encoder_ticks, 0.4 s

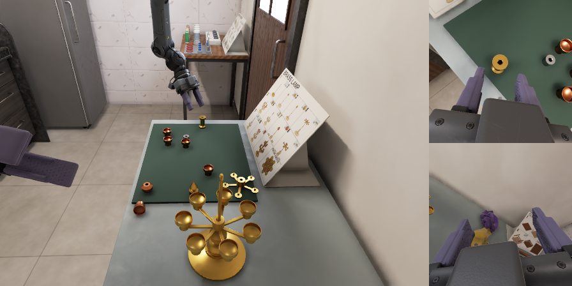R joints -38 12 3 134 -22 -11 -41, 398 -170 430, 89 42 -17, 38 -48 79, 94. L joints -26 59 -80 44 60 22 88, 48 601 98, 62 -17 -76, -27 -96 0, 48. Torso joints 727. Base. Camera 651 -263 597, -42 72 -55, 85 52 3
1614,2186,2083,3570,1796,1925,1587,94,1752,2715,1135,2552,2733,2299,3054,48,727,0,0,2048

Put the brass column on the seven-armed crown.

1614,2185,2083,3570,1796,1925,1587,94,1809,2665,1148,2489,2672,2328,3043,48,727,0,0,2048
